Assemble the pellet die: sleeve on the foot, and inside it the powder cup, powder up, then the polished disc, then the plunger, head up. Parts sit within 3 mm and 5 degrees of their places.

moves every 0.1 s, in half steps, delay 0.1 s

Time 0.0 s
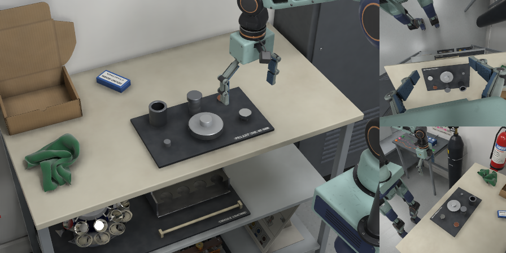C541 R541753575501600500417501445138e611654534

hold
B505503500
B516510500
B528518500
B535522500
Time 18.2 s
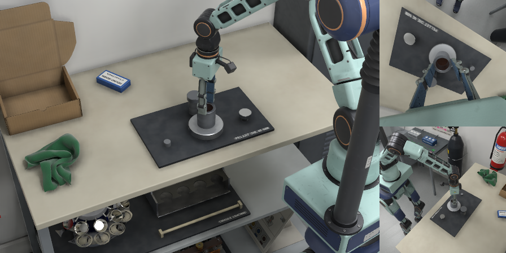C541 R515804626500600500463500407053e577682592

hold
R519484507500514500527
R541472516500526500500e531478490
R569476527500530500500
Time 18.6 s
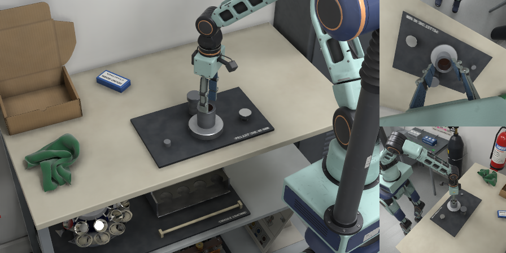C541 R518802628500600500456500410057e578681592

R587494537500532500500
R594516540500532500500
R592534537500532500500
R573552529500532500500
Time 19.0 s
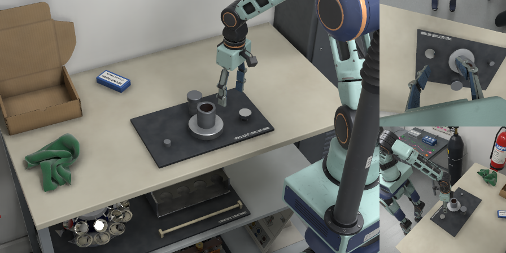C541 R537802635500600500436500423080e587676590

R552564522500532500500
R529558512499530498500
R512542504499528498500
R503518501502518499500
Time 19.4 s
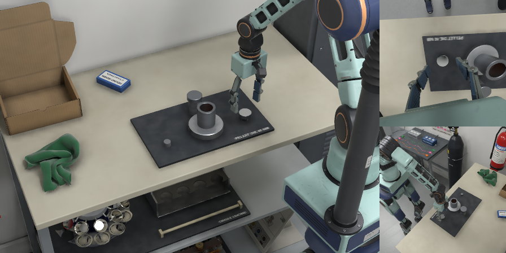C541 R547814639500600499420500440080e589680595

R500504500
hold
hold
R499514498500500500484
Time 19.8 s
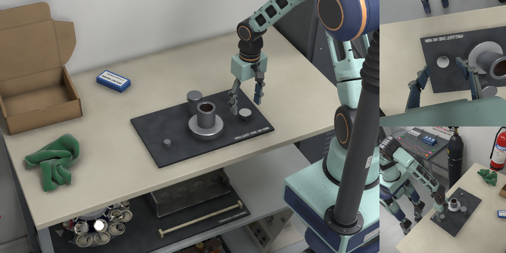C541 R547816639500600500417500445080e588681596

R500526496
R500524496
R501516497
R500508500
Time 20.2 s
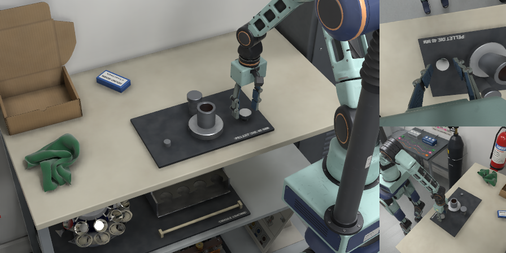C541 R547820638500600500417500445064e586683597

hold
hold
R500500500500500500465
hold
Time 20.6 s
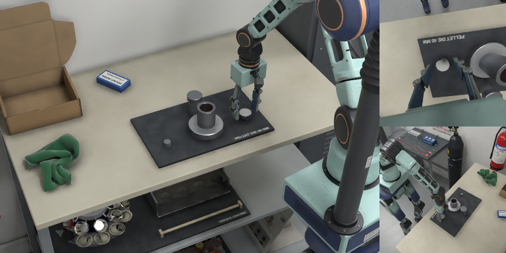C541 R547821638500600500417500445064e586684597

hold
hold
hold
hold
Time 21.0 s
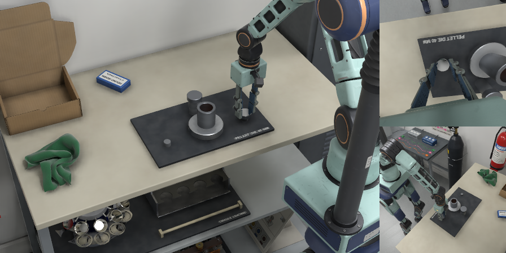C541 R547821638500600500417500445039e586684597

R500496500
R499478498
R493456497e516480485
R479436492e513472475
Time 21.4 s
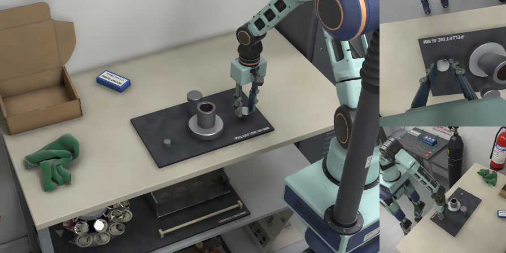C541 R546818638500600500417500445039e586683597

R463426486e500468467
R444430479e486472466
R433444473
R421456469498498501500
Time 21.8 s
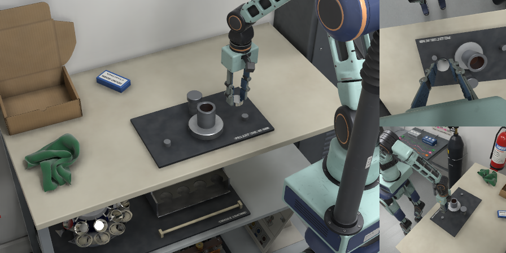C541 R537803635500600501417501445039e587676590

R418470467
R424486473
R436502477
R456512483
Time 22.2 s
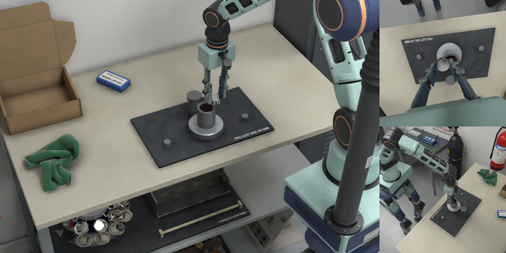C541 R520798628500600500417500444039e579676587

R477516491
R493512497
R497504499
hold
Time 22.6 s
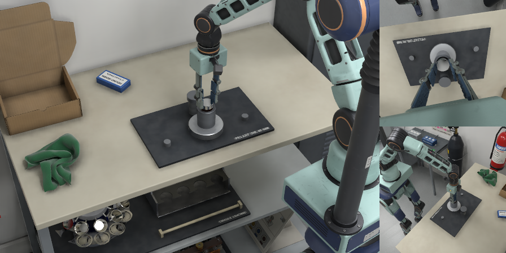C541 R516801627500600500417500444039e575678588

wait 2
R502502499
R501506497
R499510498
R500510500
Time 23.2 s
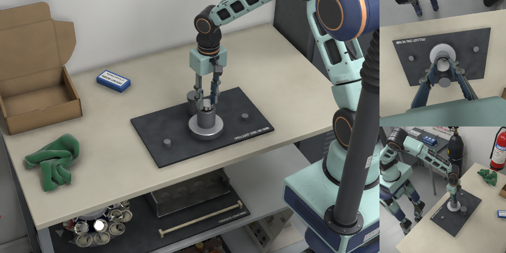C541 R516801626500600500417500444039e574679588

R500508500
R500506500
hold
R501506497500500500515
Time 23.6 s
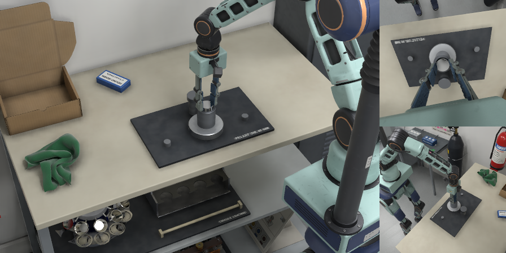C541 R515803627500600500417500444039e574679588

hold
hold
hold
hold
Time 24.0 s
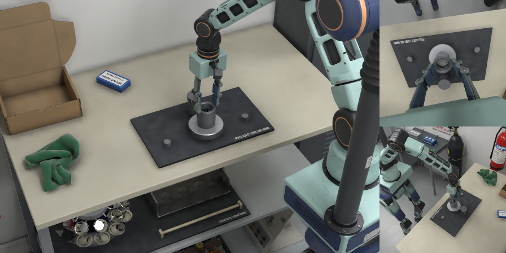C541 R515804626500600500417500444054e574680588

hold
R495484515500502500526
R487470532
R474474557
R467490578
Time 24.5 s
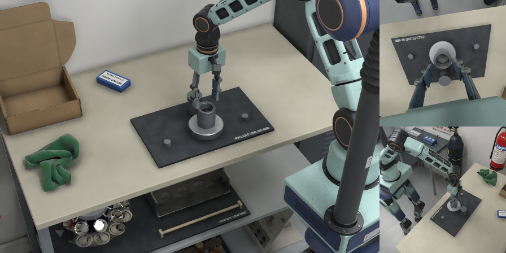C541 R514800630500600500416500445063e574680589

R466512581
R472526568
R482532542
R491528520
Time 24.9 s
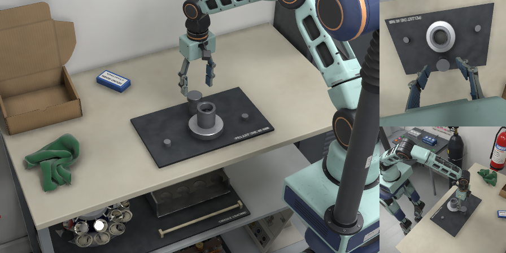C541 R507802646500600499417500445080e568692597

R497516507
hold
hold
R500512500
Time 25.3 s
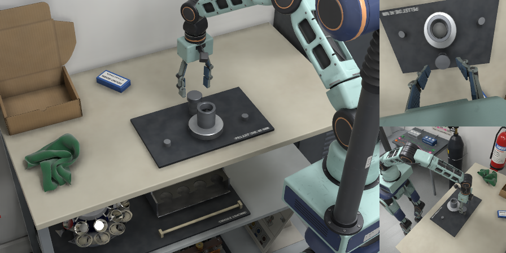C541 R506805648500600500417500445080e567695599

R500526500500500500494
R500532500
R500530500
R502520499e501512509
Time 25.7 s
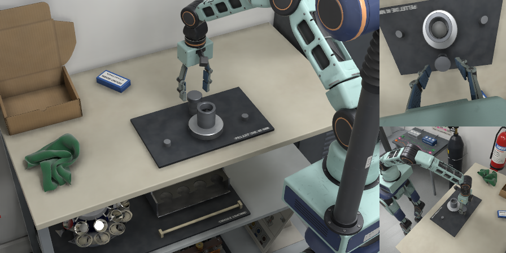C541 R506810648500600500417500445074e566697600

R502514499
hold
hold
hold
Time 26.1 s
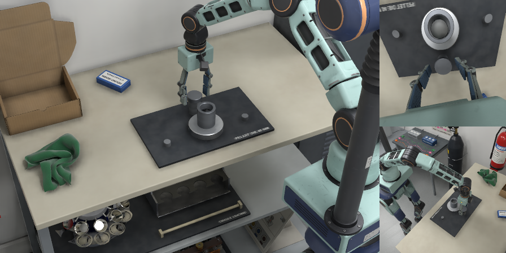C541 R507813648500600500417500445074e566699601

R500500500500500500464
hold
hold
hold
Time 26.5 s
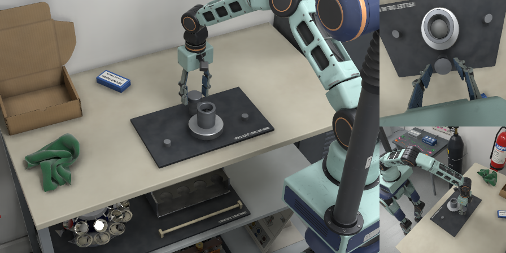C541 R507813648500600500417500445060e566699601

hold
R500500500
R500488500
R500468500
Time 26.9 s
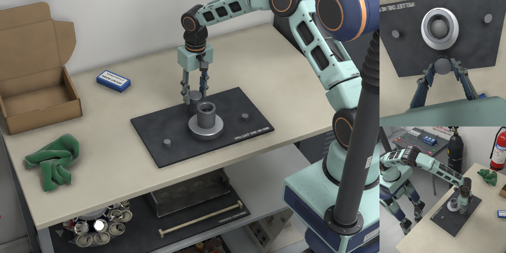C541 R507813648500600500417500445048e566699601

R501438497
R504414491
R507400481
R512402471
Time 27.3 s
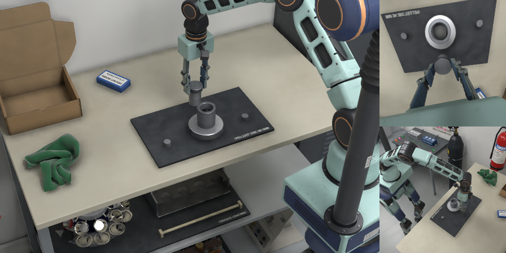C541 R507800647500600500417500445048e568693598

R519418455
R528438440
R530464431
R528494435
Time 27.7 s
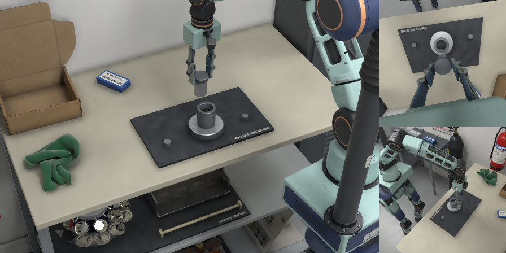C541 R512785636499600501416500445048e574679588

R520516454e515482486
R513522473
R505514490
hold
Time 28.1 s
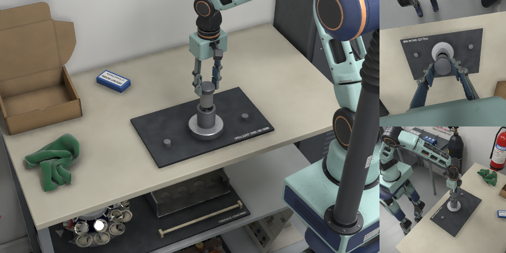C541 R516789627500600500417500445048e578674583

hold
R502496499
hold
R502498499
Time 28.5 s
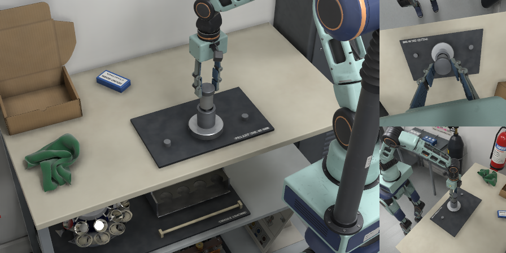C541 R516789627500600500417500445048e578674584

R501500497
R501504497
R502504499
R500504500
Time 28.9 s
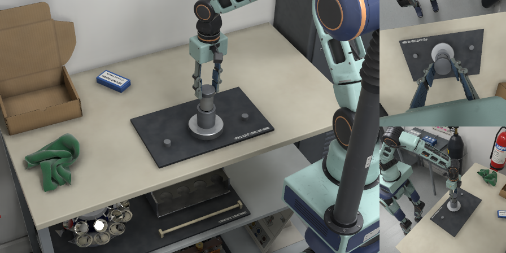C541 R516791626500600500417500445048e577674584

R500506500
R502506499
R502504499
R502504499
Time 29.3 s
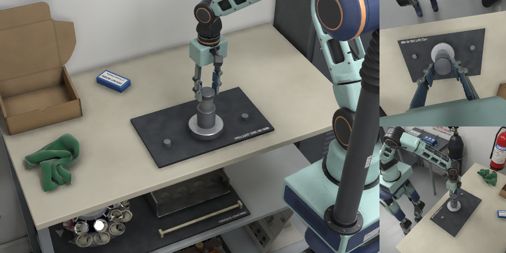C541 R516793627500600500417500445048e577675585

R500506500
R500506500
R500506500
R502504499
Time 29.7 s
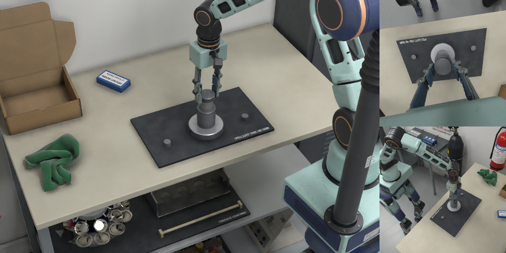C541 R516795627500600500417500445048e576676586

R502504499
R502502499
hold
hold
R500506500500500500540
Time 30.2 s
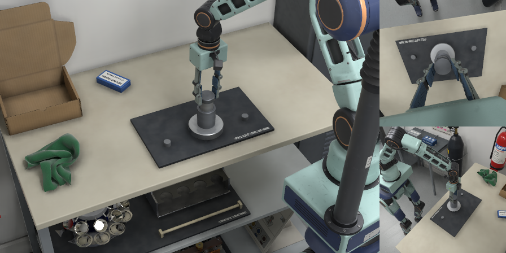C541 R516796626500600500417500445048e576676586

R500504500500500500540
R500500500500500500540
R500490500500498500540
R502468496500498500529
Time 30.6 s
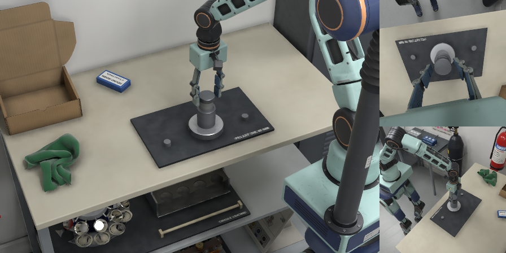C541 R516796626500600500417500445073e576677586

R505444492
R513422480
R522412464
R533426448
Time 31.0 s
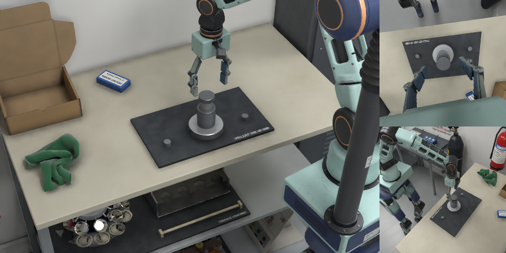C541 R518783623500600501417500444095e580671580

R541448441
R536470449
R524486463
R510496482
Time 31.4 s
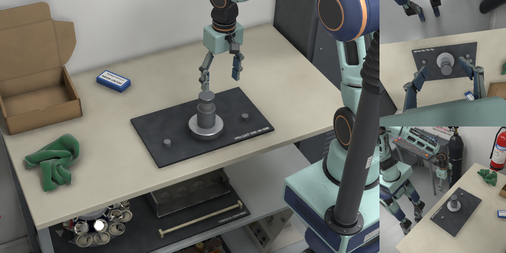C541 R525772612499600501417500444095e587661566

R502500496
hold
hold
hold
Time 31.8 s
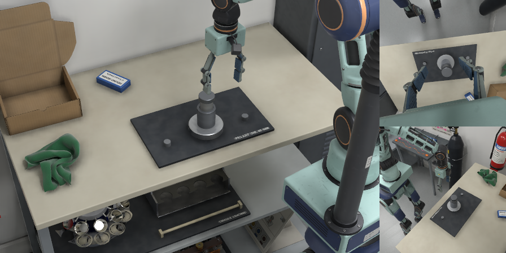C541 R526772611500600500417500444095e588660564

hold
hold
hold
hold
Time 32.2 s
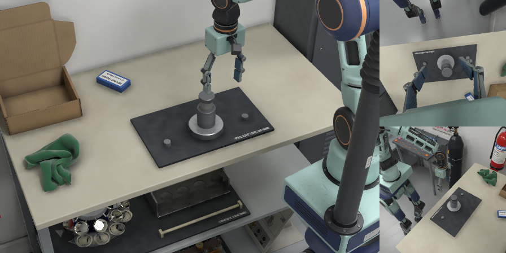C541 R526772611500600500417500444095e588660564

hold
hold
hold
hold
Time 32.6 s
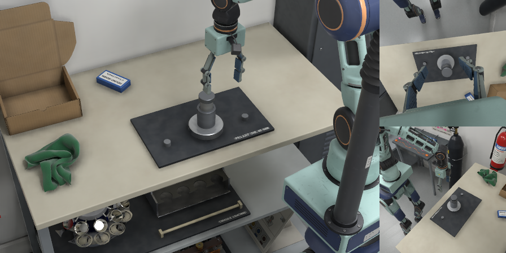C541 R526772611500600500417500444095e588660565

done
